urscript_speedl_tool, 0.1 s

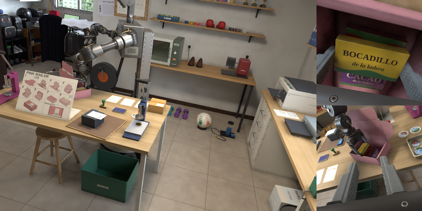R -644 547 2443, -10 35 -93, -96 19 18, 34. L -589 853 1982, -9 99 10, -74 0 -67, 94. Base. Camera 914, 5 42 90, 99 -13 0

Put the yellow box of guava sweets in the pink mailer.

speedl(in_tool([0.000, 0.000, 0.000, 0.00, 0.00, 0.00]), a=5) # right
rq_move(176) # right
speedl(in_tool([0.009, 0.002, 0.066, -0.01, -0.02, -0.04]), a=5) # left
rq_move(50) # left
set_base([0.000, 0.000, 0.00])
